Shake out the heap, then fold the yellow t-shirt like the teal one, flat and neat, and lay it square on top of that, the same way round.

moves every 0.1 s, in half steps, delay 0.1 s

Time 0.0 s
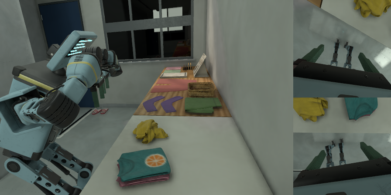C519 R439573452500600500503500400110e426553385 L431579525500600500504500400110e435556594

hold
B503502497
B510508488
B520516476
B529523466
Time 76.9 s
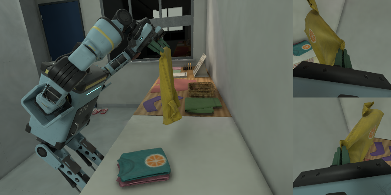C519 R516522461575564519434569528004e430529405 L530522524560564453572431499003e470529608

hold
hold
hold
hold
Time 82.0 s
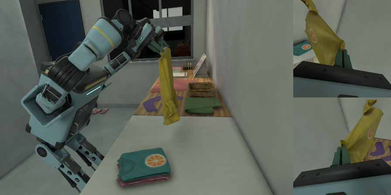C519 R516522461575564519434569528004e430529405 L530522524560564453572431499003e470529608

R586504488495504491500 L584504488499496490500
R580504490495504489500e526502531 L580506488499496488500
R570504488495504489500e523502529 L572504489499496488500
R566502488495504489500 L566504488499496488500
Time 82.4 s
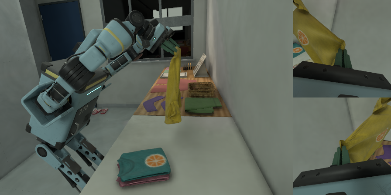C519 R533523459578560515438573528004e436529412 L546522522565560454568426500003e474530601

R568508488497504490500 L566506486499498488500
R568512486497504490500 L568512486499498490500
R564514486495504489500 L564516488499496490500
R558516487495504489500 L558518487499496490500
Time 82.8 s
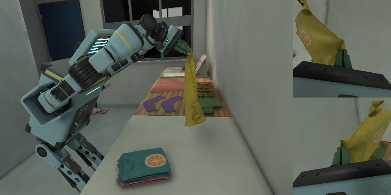C519 R548524456583555512444578527004e442531419 L561524519571555455562421501003e477533593

R546520489495504491500 L546520489499496490500
R531524492497502492500 L531524494499498490500
R508532497498500496500 L508534499500498496500
R490544501500500502500 L490542503502500502500
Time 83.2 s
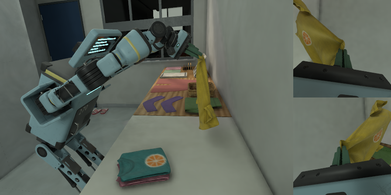C519 R558529454586550508450583526004e446535423 L571529517575550457556417503003e480536588

R477548503501500506500 L479548504501502506500
R473554505501500508500 L473552507501502508500e497512538
R469554508501498510500 L467554508503500510500
R463552510503498510500 L463552510503500510500
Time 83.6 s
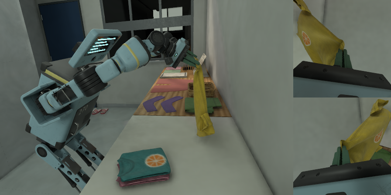C519 R554539454585553508447581526004e445539416 L568539518573553457559419502003e480540595

R457552509503498512500 L457550509503502510500
R450554510503498512500 L450554512505502513500
R446552512503498512500 L446554514505502513500
R442552513503498512500e478508467 L444552513503502512500
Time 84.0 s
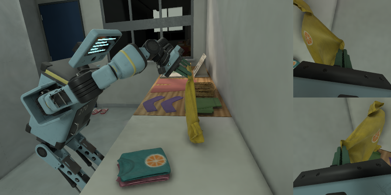C519 R544551457580559510440576526004e441542408 L558551520569559458565424499003e479543603

R440552513503498512500e478508469 L442552513503502512500
R440552513501498512500e479512471 L440552513503502512500
R442554513501498512500e483512476 L442552513505502513500
R446550514503498512500e484508480 L444550511505504513500
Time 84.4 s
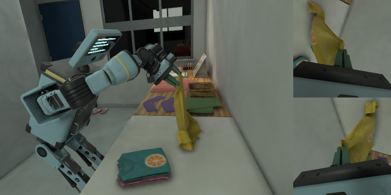C519 R531563459574566512433570526004e436545401 L545563523563566458572430497003e477546612

R446552512503498512500 L446554512503502510500
R448552512501498510500 L448554512503500508500
R448552510501500510500 L448550512505502509500
R448552510501500510500 L448550512505502511500
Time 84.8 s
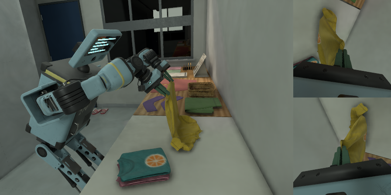C519 R519574462568572514428564526004e433548396 L533574525557571459576436495003e475550618

R448552512501498510500 L448552512503500510500
R450550512501498510500 L448552512503500508500e490508519
R448550512501500510500 L448552512505502509500
R448552512499500510500 L450550512505502511500
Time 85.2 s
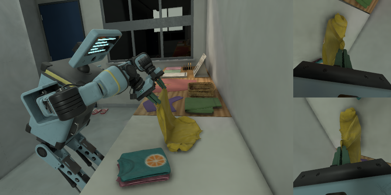C519 R508585464563576514423559526004e430551393 L521585528552576461580441493003e473553623

R450552510499498510500 L450550512505500511500
R450552510501498510500e491508491 L450552510503500508500
R450550512501498510500e495506495 L450552510503502508500
R450550512501500510500e498516496 L448552512505502509500
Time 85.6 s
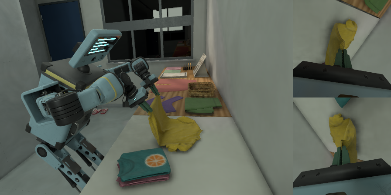C519 R496597467557581515419553525004e429554391 L510596530547580463584447490003e471556626

R448552512499500512500e501522494 L448552512505500511500
R448552510499500512500e502516498 L448552512507500511500
R446556512498500514500 L446556512507500511500
R446554512499498512500 L448554512507500511500
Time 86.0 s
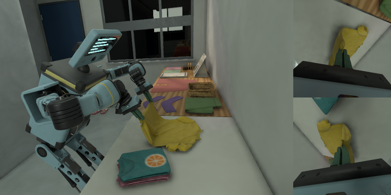C519 R485608469551585514415546525004e429558390 L498608533540585466588454488003e470559628

R446556514499498512500 L448556512509502511500
R450552512498500514500 L450550510507502511500
R456548511496500514500 L452548510507500511500
R459544509497500512500e513512510 L459544509507500509500
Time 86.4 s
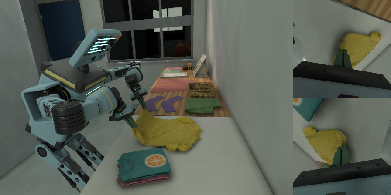C519 R473620472542590514411538524004e430563390 L487620535533589470591461485003e471564628

R463540508499500510500 L463540508507500509500e507510491
R467536506499500510500 L467536508505500509500e505504495
R471534507499498510500 L473532507505500507500e505510495
R473532507499500508500 L473532505505500507500e507514493
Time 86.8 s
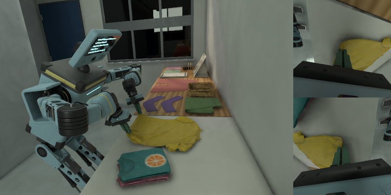C519 R465628474535593512408532523004e432566392 L479628537527593474593468484003e472567627

R477526505499500508500 L475528505505500507500e505514491
R479524504499500508500 L479526504505502507500e505516493
R490514503 L490514503e502506498
R496506502500500502500 L498504502500500502500
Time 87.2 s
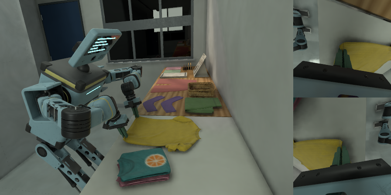C519 R460635475529595511406526523004e434569393 L473635538523595478595473482003e473570625

L500498500
hold
hold
R498512500499498510500 L498512500507500509500
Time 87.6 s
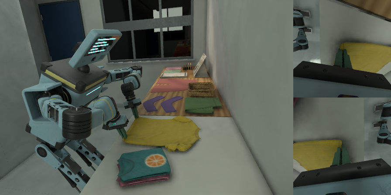C519 R459635475529595511406526523004e434570393 L473635538522595478595474482003e473570625

R496524502496498520500 L494522501512500516500
R496522502495500522500 L494522501514500520500
R496514502496500520515 L496516503512502518514
R496506502498500514506 L496508502509502511507
